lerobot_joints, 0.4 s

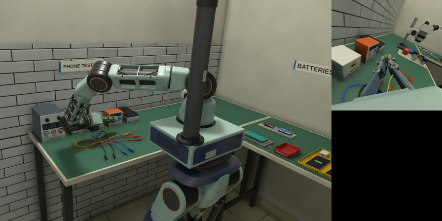R joints -48 88 -27 66 -43 74 106, 588 37 87, 27 -94 -21, -74 -34 57, 7. Torso joints 401. Base. Camera -620 714 657, 71 -61 -34, -63 -77 8
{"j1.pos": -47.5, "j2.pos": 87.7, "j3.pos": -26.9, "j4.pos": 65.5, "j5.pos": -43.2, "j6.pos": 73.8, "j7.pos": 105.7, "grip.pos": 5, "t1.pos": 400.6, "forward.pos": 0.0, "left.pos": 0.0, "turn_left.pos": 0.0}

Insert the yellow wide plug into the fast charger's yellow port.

{"j1.pos": -51.5, "j2.pos": 87.9, "j3.pos": -26.8, "j4.pos": 71.4, "j5.pos": -52.0, "j6.pos": 71.5, "j7.pos": 99.3, "grip.pos": 0, "t1.pos": 398.1, "forward.pos": 0.0, "left.pos": 0.1, "turn_left.pos": 0.0}
